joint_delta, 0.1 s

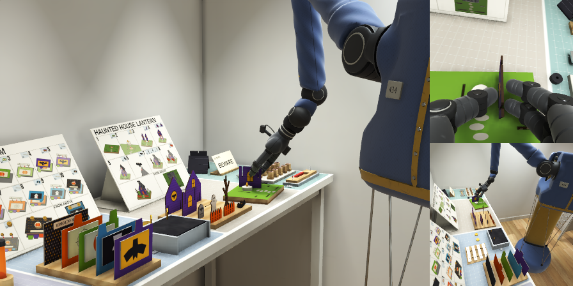R joints 13 124 -115 124 41 -22 -153, 77 -883 70, 40 -48 -78, -75 -66 3, 11, tips 0 -17 176, 15 16 178, -15 16 177. Torso joints 714. Base. Camera 1143 1126 551, -41 -90 -17, -91 41 0

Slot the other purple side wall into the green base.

R498505503503498502501501t500499501i500500500m500500500 B500500500
